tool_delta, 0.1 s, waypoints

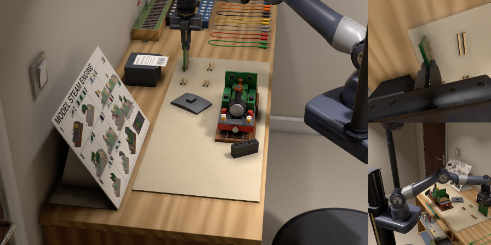R 6 969 2037, 0 100 -1, 99 0 -15, 5. Base. Camera 1904, 0 54 84, 100 0 0

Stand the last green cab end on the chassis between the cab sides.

R497503472500501500496 B500500500
